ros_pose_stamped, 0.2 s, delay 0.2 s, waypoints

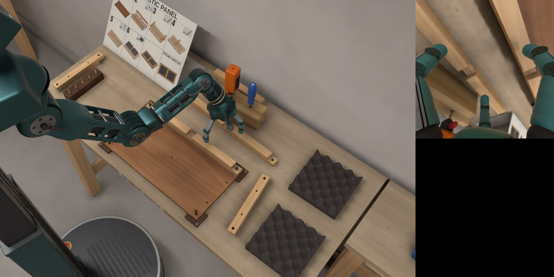R 602 -61 79, 0 0 -100, -65 76 0, 128, tips 0 -72 153, 63 36 152, -63 36 153. Base. Camera 46 -744 1351, 32 44 -84, 81 -59 0
pose: {position: {x: 0.6022, y: -0.0612, z: 0.0789}, orientation: {x: 0.349, y: -0.937, z: -0.001, w: 0.002}}
gripper: {position: 0.1280}
thumb: {thumb_x: 0.0000, thumb_y: -0.0721, thumb_z: 0.1527}
index: {index_x: 0.0627, index_y: 0.0362, index_z: 0.1525}
middle: {middle_x: -0.0626, middle_y: 0.0361, middle_z: 0.1529}
base: {forward: 0.0000, left: 0.0000, turn_left: 0.000}

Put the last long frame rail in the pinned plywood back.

pose: {position: {x: 0.6463, y: -0.0666, z: 0.0785}, orientation: {x: 0.347, y: -0.938, z: 0.000, w: -0.001}}
gripper: {position: 0.1281}
thumb: {thumb_x: 0.0000, thumb_y: -0.0717, thumb_z: 0.1526}
index: {index_x: 0.0624, index_y: 0.0357, index_z: 0.1524}
middle: {middle_x: -0.0622, middle_y: 0.0356, middle_z: 0.1526}
